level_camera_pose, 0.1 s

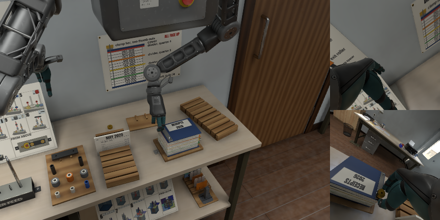R -26 801 928, -5 100 -1, 21 0 -98, 29, tips 17 27 124, 20 72 126, 7 70 126, -10 41 57. L -466 619 954, 0 100 0, 39 0 -92, 96, tips 15 12 123, 21 -106 124, 4 -106 125, -13 -107 122. Base. Camera 915, 0 61 79, 100 0 0
R494700482495600499521500402029t500500500i500500500m500500500r500500500 L383655489500600500539500408096t500500500i500500500m500500500r500500500 B500500500

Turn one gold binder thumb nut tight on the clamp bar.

R497701483498600499568500427025i503490498m500501500 L384655489500600500539500408096
